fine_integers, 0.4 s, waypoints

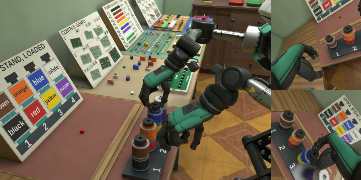R 542 42 934, 1 -1 -100, 96 27 0, 26, tips 15 24 124, 24 65 125, 7 66 125, -10 43 56, -22 42 51. L 478 299 973, -1 -1 -100, -100 0 1, 47, tips 15 -16 124, 24 -77 126, 6 -77 125, -10 -40 65, -21 -39 59. Base. Camera 555 883 1436, 6 -88 -47, -100 -6 0
54220,4159,93438,18967,24946,-23,2637,1531,2433,12411,2368,6543,12520,652,6598,12526,-1043,4304,5569,-2194,4193,5099,47818,29937,97304,22103,-22107,47,4665,1516,-1579,12428,2358,-7738,12570,639,-7750,12493,-957,-4038,6544,-2090,-3931,5915,0,0,0

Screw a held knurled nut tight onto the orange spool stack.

54144,4180,93184,25863,17735,12,1247,1577,3717,12119,2291,6028,12409,561,5850,12235,-1019,4252,5583,-2130,4113,5127,47818,29946,97291,22088,-22159,26,4739,1542,-1597,12429,2353,-7725,12569,546,-7690,12486,-960,-4042,6538,-2145,-3938,5860,-13,41,2
